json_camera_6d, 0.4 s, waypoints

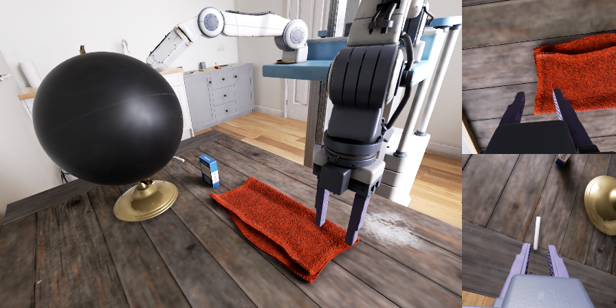R -237 -65 811, 31 95 5, -59 23 -77, 25. L 177 124 365, 9 88 47, -61 -32 73, 43. Camera 381, -9 -88 -46
{"right": {"position": [-0.237, -0.065, 0.811], "rotation": [0.745, -0.211, -0.633, -0.592, 0.230, -0.773], "gripper": 0.025}, "left": {"position": [0.177, 0.124, 0.365], "rotation": [-0.788, 0.350, -0.507, -0.609, -0.320, 0.726], "gripper": 0.043}}

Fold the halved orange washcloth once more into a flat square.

{"right": {"position": [-0.237, -0.065, 0.811], "rotation": [0.745, -0.211, -0.633, -0.592, 0.230, -0.773], "gripper": 0.025}, "left": {"position": [0.179, 0.183, 0.407], "rotation": [-0.770, 0.362, -0.526, -0.638, -0.424, 0.642], "gripper": 0.043}}
